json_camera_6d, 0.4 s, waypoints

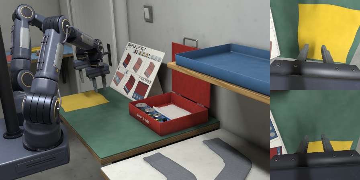R -177 -7 1752, 12 93 34, -88 26 -40, 36. L -271 -58 1923, 12 93 34, -88 26 -41, 36. Base. Camera 1514, -6 -94 -32
{"right": {"position": [-0.177, -0.007, 1.752], "rotation": [0.465, 0.250, -0.849, -0.877, 0.257, -0.405], "gripper": 0.036}, "left": {"position": [-0.271, -0.058, 1.923], "rotation": [0.467, 0.249, -0.849, -0.877, 0.256, -0.407], "gripper": 0.036}, "base": [0.000, 0.000, 0.000]}

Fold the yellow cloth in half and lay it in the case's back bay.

{"right": {"position": [-0.249, -0.003, 1.817], "rotation": [0.468, 0.260, -0.844, -0.871, 0.298, -0.391], "gripper": 0.036}, "left": {"position": [-0.343, -0.054, 1.988], "rotation": [0.467, 0.253, -0.847, -0.881, 0.218, -0.420], "gripper": 0.036}, "base": [0.001, 0.000, 0.001]}
